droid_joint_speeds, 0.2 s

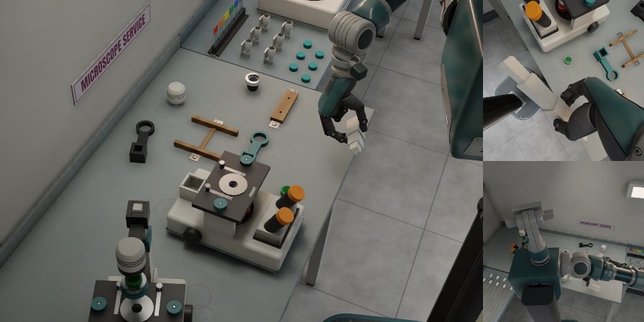R joints -35 73 -6 136 59 -66 37, 196 -219 143, -61 10 -78, 78 23 -58, 25, tips 15 28 124, 23 68 125, 7 68 125, -10 43 56, -22 42 51. Torso joints 828. Base. Camera 385 862 1186, 3 -68 -73, -99 -9 5

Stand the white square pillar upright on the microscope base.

[-0.38, 0.05, 0.55, 0.05, 0.93, 0.59, -0.43, 0.90, 0.000, 0.000, 0.000, 0.000, 0.000, 0.000, 0.000, 0.000, 0.000, 0.000, 0.000, 0.000, 0.000, 0.000, 0.000, 0.000, 0.000, 0.000, 0.00]
